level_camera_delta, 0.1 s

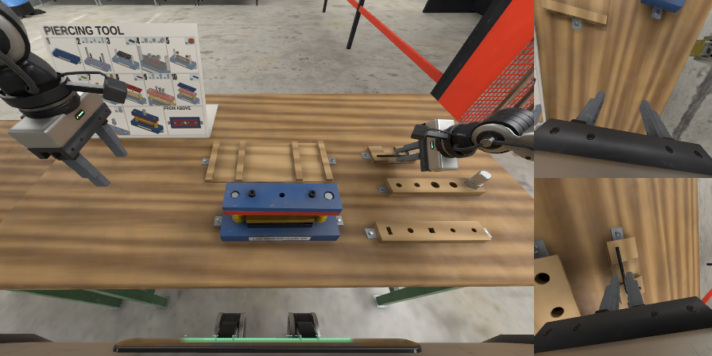R 372 389 386, -15 82 55, -2 -55 83, 13. L -290 272 244, 0 100 0, 0 0 -100, 62. Base. Head 0 52. Camera 1285, 0 79 62, 100 0 0

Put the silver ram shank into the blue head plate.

R514479492494495498507 L500500500500500500500 B500500500
